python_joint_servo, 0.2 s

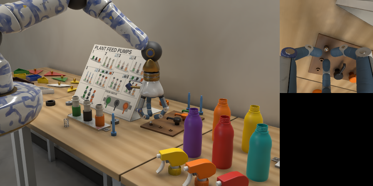R joints -1 65 -39 84 49 49 -49, 552 -208 37, 0 1 -100, 99 -10 0, 21, tips 0 -19 132, 16 9 133, -17 10 133. Torso joints 584. Base. Camera -231 -952 435, 67 69 -27, 71 -70 -1
arm.servo_j([-0.022, 1.131, -0.675, 1.463, 0.854, 0.862, -0.848])
arm.gripper.move(0.021)
arm.move_thumb(0.000, -0.019, 0.132)
arm.move_index(0.016, 0.009, 0.133)
arm.move_middle(-0.017, 0.010, 0.133)
torso.move(0.584)
base.move(0.000, 0.000, 0.000)

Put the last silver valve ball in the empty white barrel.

arm.servo_j([-0.021, 1.137, -0.671, 1.462, 0.857, 0.854, -0.849])
arm.gripper.move(0.022)
arm.move_index(0.016, 0.009, 0.132)
